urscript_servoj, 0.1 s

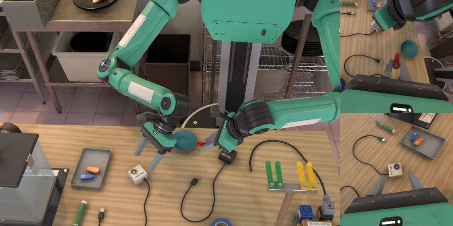R joints 50 33 -53 102 -161 106 84, 670 -266 60, 46 -42 -79, -68 -74 0, 66. L joints 65 16 -61 84 -92 78 -41, 617 -74 114, -11 -61 -79, -99 16 1, 21. Torso joints 641. Camera 1328 -18 1005, -67 -16 -73, -19 98 -4
servoj([0.8737, 0.5742, -0.9236, 1.7722, -2.8106, 1.8563, 1.4642]) # right
rq_move(102) # right
servoj([1.1333, 0.2824, -1.0717, 1.4592, -1.6083, 1.3538, -0.7176]) # left
rq_move(207) # left
set_torso([0.641])

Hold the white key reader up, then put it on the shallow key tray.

servoj([0.8981, 0.5950, -0.9856, 1.7437, -2.7811, 1.8067, 1.5035]) # right
rq_move(255) # left
